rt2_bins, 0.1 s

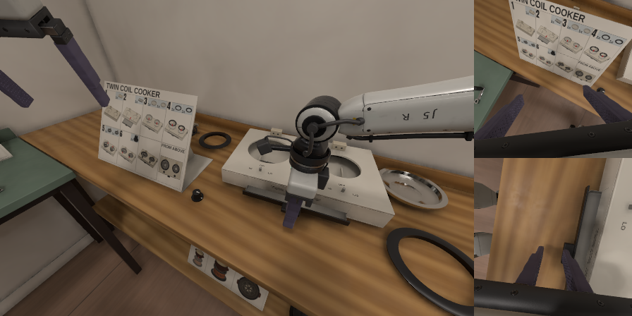R 439 -51 50, 0 0 -100, 99 -14 0, 41. L 407 424 315, 34 17 -93, 35 -94 -4, 128. Base. Head 13 37. Camera 154 20 428, 77 18 -61, 23 -97 0

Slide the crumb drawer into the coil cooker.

0 127 128 123 128 127 128 174 128 128 128 128 128 128 0 128 128 128 128 128
